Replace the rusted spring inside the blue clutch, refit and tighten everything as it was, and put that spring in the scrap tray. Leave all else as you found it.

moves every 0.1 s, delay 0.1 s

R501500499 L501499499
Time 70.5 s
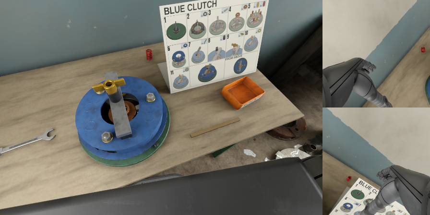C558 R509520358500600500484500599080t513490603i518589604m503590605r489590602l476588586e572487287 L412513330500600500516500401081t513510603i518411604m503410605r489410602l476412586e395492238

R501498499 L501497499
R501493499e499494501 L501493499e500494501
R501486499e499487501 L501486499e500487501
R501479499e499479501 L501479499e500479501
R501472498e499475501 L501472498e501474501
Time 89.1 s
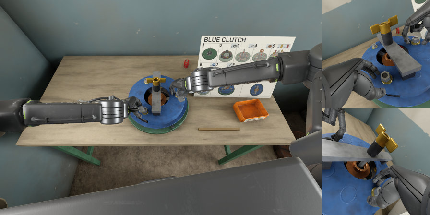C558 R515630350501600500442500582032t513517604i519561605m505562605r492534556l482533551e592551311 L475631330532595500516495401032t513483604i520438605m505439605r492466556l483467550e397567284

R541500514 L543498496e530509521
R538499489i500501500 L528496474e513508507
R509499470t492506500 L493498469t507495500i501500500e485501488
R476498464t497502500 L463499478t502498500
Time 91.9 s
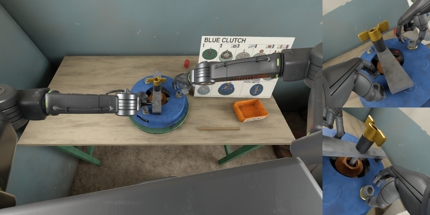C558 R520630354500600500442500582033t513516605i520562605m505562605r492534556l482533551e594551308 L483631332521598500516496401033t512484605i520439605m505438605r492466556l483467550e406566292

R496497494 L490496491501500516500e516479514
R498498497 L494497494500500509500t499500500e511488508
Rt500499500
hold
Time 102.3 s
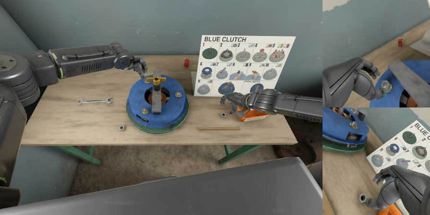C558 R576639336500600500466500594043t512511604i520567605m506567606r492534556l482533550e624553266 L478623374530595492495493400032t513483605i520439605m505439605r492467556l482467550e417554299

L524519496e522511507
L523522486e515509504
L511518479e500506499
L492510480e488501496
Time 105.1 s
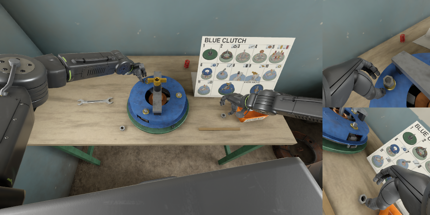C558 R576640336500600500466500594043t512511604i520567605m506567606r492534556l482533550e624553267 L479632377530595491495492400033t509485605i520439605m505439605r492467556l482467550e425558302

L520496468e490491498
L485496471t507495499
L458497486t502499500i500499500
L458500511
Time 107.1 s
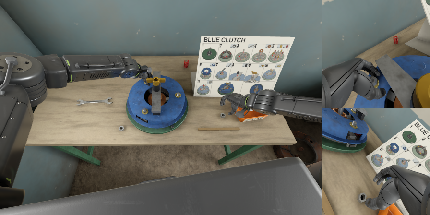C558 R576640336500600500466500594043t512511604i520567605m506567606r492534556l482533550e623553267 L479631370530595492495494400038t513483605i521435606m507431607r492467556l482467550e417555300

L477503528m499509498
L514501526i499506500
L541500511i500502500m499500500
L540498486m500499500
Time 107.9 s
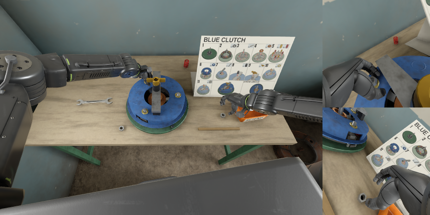C558 R576640336500600500466500594043t512511604i520567605m506567606r492534556l482533550e623553266 L479630370530595492495494400038t513483605i521435606m507431606r492467556l482467550e418554300

L477502528m498509499e512511503
L514501526m499503500e534511510
L540500511m500501500e538507511
L539499485e515501505
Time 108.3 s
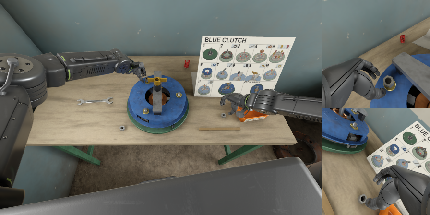C558 R576640336500600500466500594043t512511604i520567605m506567606r492534556l482533550e624553267 L479631377530595491495492400034t509486605i520439605m505439605r492467556l482467550e425557302

L520496468m500499500e488496497
L484496471t505495500e468493490
L457497486t501498500e465494488
L458500511
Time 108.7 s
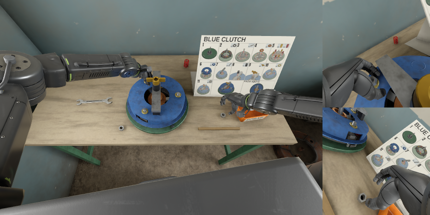C558 R576640336500600500466500594043t512511604i520567605m506567606r492534556l482533550e623553266 L479630370530595492495494400038t513483605i521435606m506430607r492467556l482467550e417555300

L478503528m499509498
R499499498 L514501526
L541500511m500501500
L539498485
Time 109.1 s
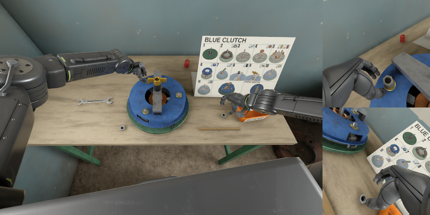C558 R576640336500600500466500594043t512511604i520567605m506567606r492534556l482533550e624553267 L479631377530595491495492400034t508485605i520439605m505439605r492467556l482467550e425558302

L520497467
L483497471t506495500
L457497486t502499500
L458500511
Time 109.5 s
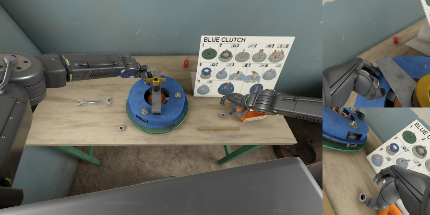C558 R576640336500600500466500594043t512511604i520567605m506567606r492534556l482533550e623553266 L479630370530595492495494400038t513483605i521435606m506431607r492467556l482467550e417555300

L477503527t499500499m499509498
L514501524m500502499
L540500511500500501500
L536498497503500508500m500499500
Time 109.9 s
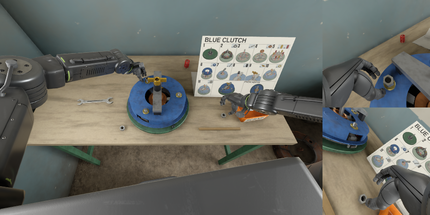C558 R576640336500600500466500594043t512511604i520567605m506567606r492534556l482533550e624553267 L480631377530595491495492400034t510485604i520439605m505439605r492467556l482467550e424558301

L516496491505500515500t502497501
L496495490506501520500t502495501e506488503
L488494491506501521500
L490495493505500515500t501500500
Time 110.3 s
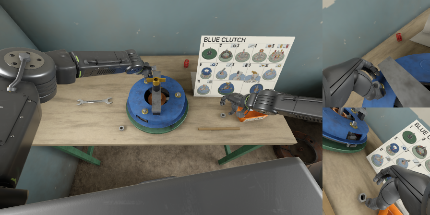C558 R576640336500600500466500594043t512511604i520567605m506567606r492534556l482533550e624553267 L481630374511599497495497400031t512483605i520439605m505438605r492467556l482467550e427554303

L495497496503500508500
hold
hold
hold
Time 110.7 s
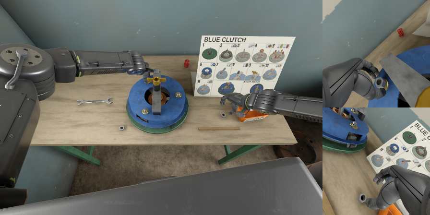C558 R576640336500600500466500594043t512511604i520567605m506567606r492534556l482533550e624553266 L480629374504600499495499400032t513483605i520439605m505438605r492467556l482467550e428553303

hold
L498500498500500502500t500494500i500506500m500504501
L499500497501500504500e504503501
L499500498501500504500t500494500i500506500m500505500e504504501
Lt500495500i500506500m500506500
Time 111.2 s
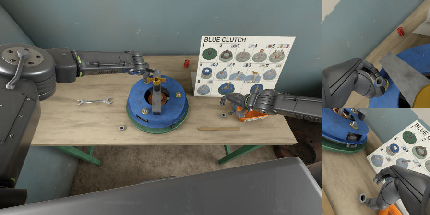C558 R576640336500600500466500594043t512511604i520567605m506567606r492534556l482533550e624553267 L480630374501600500495500400022t513478605i520444606m505442606r492467556l482467550e428553303

Lt500498500i500506500m500506500
Lt500500499i500501500m500506500
Lm500506499
L499499498t500492499i499505499m500502499
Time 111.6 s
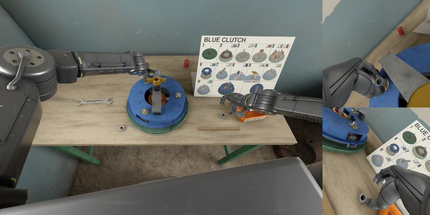C558 R576640336500600500466500594043t512511604i520567605m506567606r492534556l482533550e624553267 L480630374500600500496500400018t513478605i520446606m505449606r492467556l482467550e428553303

L500497498t501487497i499508498m500502498r500500498l500500498
L500493498e499502500
L499488498m500503498r500500497e497500500
L497484498i499508498l500500498
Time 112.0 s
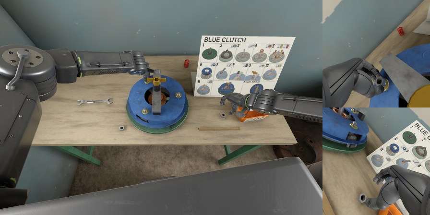C558 R576640336500600500466500594043t512511604i520567605m506567606r492534556l482533550e624553267 L480628374500600500495500400015t512476604i520447606m505449605r492467553l482467548e427554303

L485480496r500500498
L471480493r500500498l501500498
L456493488
L445511486t502489497i498509497r500500498l500499498e460500484
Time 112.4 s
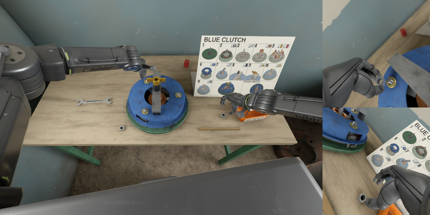C558 R576640336500600500466500594043t512511604i520567605m506567606r492534556l482533550e624553266 L472622372500600500496500400015t512476604i521447606m505449604r492467551l483467546e419550300

L442528485m500503499r500500498l500500498e463510483
L445539486r500500498l500500498e470515484
L452547487r500499498l500499499
L459552489l500499499
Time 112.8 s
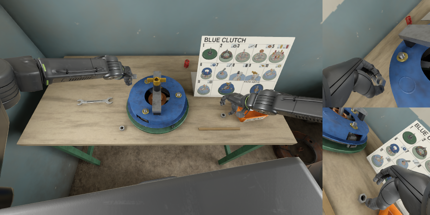C558 R576640336500600500466500594043t512511604i520567605m506567606r492534556l482533550e624553267 L454634368500600500495500400015t512476604i521447606m506449604r492467549l482466543e408554295

L467550491t502488497i498509497
L473545492t503487497i498510497m499504499r499499499
L483534495t503485496i498511497
L491525497t503487497i498510497m500503499r500499499
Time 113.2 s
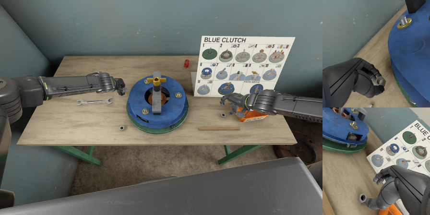C558 R576640336500600500466500594043t512511604i520567605m506567606r492534556l482533550e624553267 L445650365500600500495500400014t513475605i521447606m505450605r491465547l482465543e405564292

L497515498t502490497i498509497m500502499r500499499
L500509499
Lr500499500
L500501499m500501500
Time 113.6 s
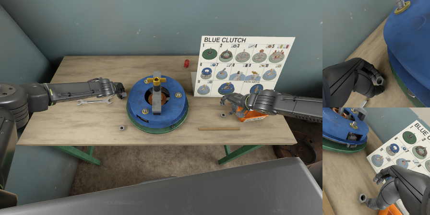C558 R576640336500600500466500594043t512511604i520567605m506567606r492534556l482533550e624553267 L444655365500600500495500400015t513476605i520447606m505450604r492464547l482465543e406567292

hold
hold
R488492501500497500500t500495500i500506500m500505500 Lt501495499i499505499m500501500
R476484502500493500500t500489500i500511500m500511500 L500498499t500501500i500501500m500500499
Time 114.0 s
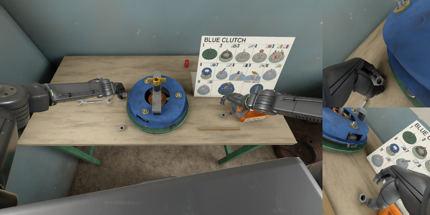C558 R576640336500600500465500594045t512510604i520568605m506569606r492534556l482533550e624553267 L444655365500600500495500400015t513476604i520447606m505450605r492464547l482465543e406567292

R460475503500490500500t500487500i500513500m500513500 L499496499i500499500m500499500
R450469504500487500500 L499493499t500501500i500498500m500498500
R444465505500485500500 L499488499t500502500i500498500m500497500e498490502
R441463505500484500500 L499483498t500503500i500497500m500497500e496486501
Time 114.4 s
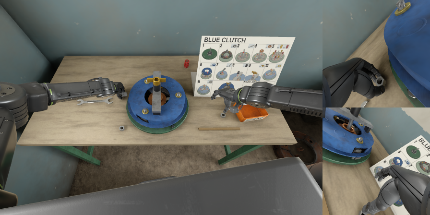C558 R561630338500600500453500588071t512498604i520581605m506581606r492534556l482533550e622552273 L444653365500600500496500400019t513478605i520444606m505448605r492464547l482465543e406566292

R440462505500484500500 L494475494500499500500t500508500i500492499m500490500r500502502l500500502e488481496
R440462505500484501500 L487468489500497500500t500511500i500488499m500486501r500503503l500501503e481478492
R440462505500484501500 L479460484500495500500t500507500i500491499r500501505l500502505e472473484
R440462504500484501500 L475456480500493500500r500500503e471471482
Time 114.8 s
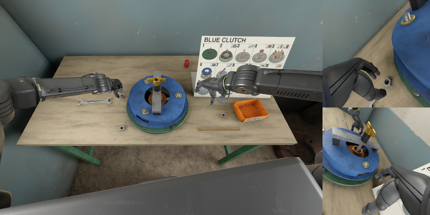C558 R541618340500600500437500578071t512497604i520581605m506581606r492534556l482533550e616549285 L441643363500600500498500400041t513488605i520434605m505435606r492466550l482466546e400559289

R440462505500484500500 L472452478500493500500r500500502l500500502
R440463505500484500500 L472451477499493500500r500500502l500500501
R440464505500484500500 L472451478499493500500l501500501
R439467505500484501500 L473453478499493500500r500500502
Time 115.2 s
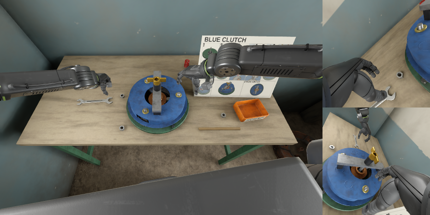C558 R521605342501600500423501564071t512497604i520581605m506581606r492534556l482533550e606543299 L432626356500600500507500400043t513488605i520433605m505433606r492466553l482467548e389548280

R436477505500483501500 L475457480500493500500r500500502l500500501
R433488506501483501500 L478462483500494500500l500500501e484480477
R431496506501482500500 L482470486499495500500
R432499506501482501500 L486477489499496500500
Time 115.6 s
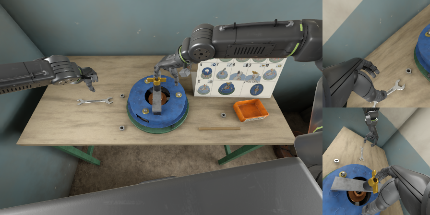C558 R498599345501600500412501548071t512497604i520581605m506581606r492534556l482533550e589540312 L424614350500600501514501401043t513488605i520433605m505433606r492466555l482467550e383542271

R437501506500483501500 L492486493
R444501505500485501500 L497492496
R455501504501488501500e457505514
R466500503501491501500
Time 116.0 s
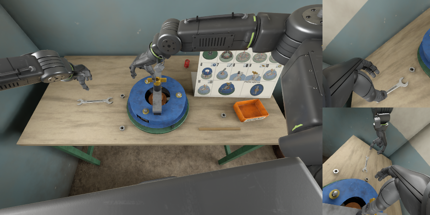C558 R478599346501600499405501530071t512497604i520581605m506581606r492534556l482533550e571542319 L422610348500600500516500401043t513488605i520433605m505433606r492466555l482467550e382540268

R481500501
R492500500
hold
hold
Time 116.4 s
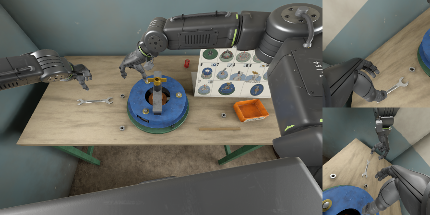C558 R473600347500600500403500526071t512497604i520581605m506581606r492534556l482533550e566542320 L422610348500600500516500401043t513488605i520433605m505433606r492466555l482467550e382540268

hold
hold
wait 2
R503500499 L502499499
hold
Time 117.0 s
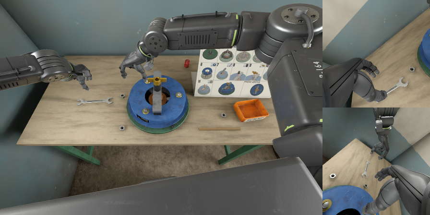C558 R473600347500600500403500526071t512497604i520581605m506581606r492534556l482533550e566542320 L422610348500600500516500401043t513488605i520433605m505433606r492466555l482467550e382540268

hold
hold
L501499499
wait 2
B500502497
B501509486
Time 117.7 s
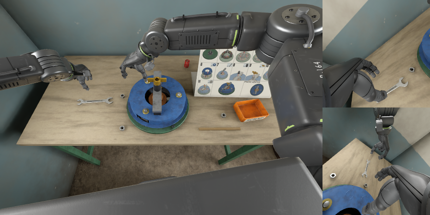C558 R474600347500600500403500526071t512497604i520581605m506581606r492534556l482533550e566543320 L422610348500600500516500401043t513488605i520433605m505433606r492466555l482467550e382540269

B502519471
B503530456
B504538445
B505545435
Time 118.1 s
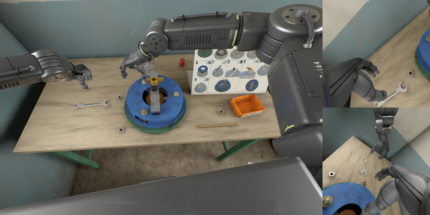C558 R473600347500600500403500526071t512497604i520581605m506581606r492534556l482533550e565543319 L422610348500600500516500401043t513488605i520433605m505433606r492466555l482467550e379540271

B506549428
B507551424
B507551425
B506548429
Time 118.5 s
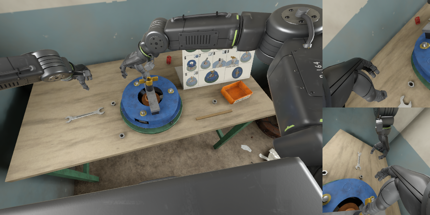C558 R474600347500600500403500526071t512497604i520581605m506581606r492534556l482533550e567543319 L422610349500600500516500401043t513488605i520433605m505433606r492466555l482467550e381540272

B505544436
B505537445
B503529457
B502518472
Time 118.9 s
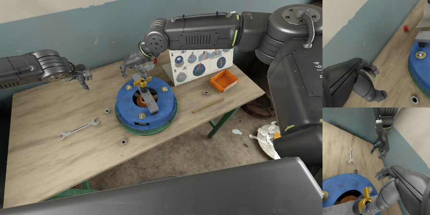C558 R474600347500600500404500526071t512497604i520581605m506581606r492534556l482533550e568543320 L423610348500600500516500401043t513488605i520433605m505433606r492466555l482467550e382540271

R503499499 B501508488
hold
hold
hold
